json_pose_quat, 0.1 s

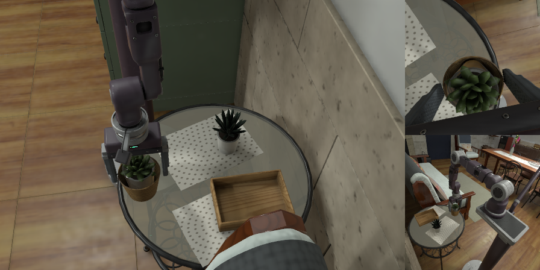R 501 -5 675, -1 0 -100, 0 -100 0, 103. Camera 1028 39 1461, -61 11 -78, 16 99 2
{"arm": {"position": [0.501, -0.005, 0.675], "rotation": [0.001, 1.000, 0.002, -0.003], "gripper": 0.103}}

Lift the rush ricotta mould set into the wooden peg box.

{"arm": {"position": [0.501, -0.005, 0.667], "rotation": [0.003, 1.000, 0.002, 0.000], "gripper": 0.096}}
